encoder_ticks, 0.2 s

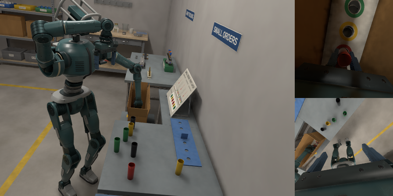R joints 142 27 -110 90 -45 97 -123, 401 -113 1301, 0 0 -100, 0 -100 0, 110. L joints 44 54 -119 68 -113 33 -14, 241 485 603, -14 21 -97, 81 58 1, 33. Torso joints 462. Base. Camera 1198 -932 1685, -47 76 -44, 81 57 12
3667,2360,794,3076,1537,3153,654,110,2549,2665,689,2817,757,2418,1892,33,462,0,0,2048

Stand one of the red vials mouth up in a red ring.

3667,2360,794,3076,1537,3153,654,110,2532,2644,693,2779,775,2405,1876,0,462,0,0,2048
